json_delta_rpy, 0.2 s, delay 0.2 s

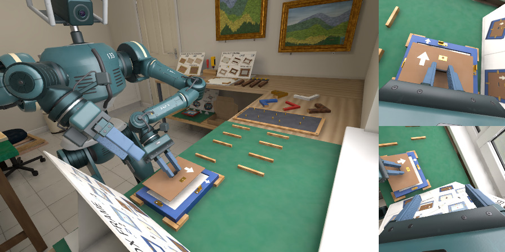R 521 -186 283, 47 41 -78, 88 -22 42, 110. L 443 4 81, 68 2 -73, 0 -100 -3, 27. Base. Camera 853 -366 496, -60 68 -42, 78 62 -9

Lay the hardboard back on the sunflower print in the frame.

{"left": {"position": {"x": 1.7, "y": 0.1, "z": -8.9}, "grip": 0.00}}
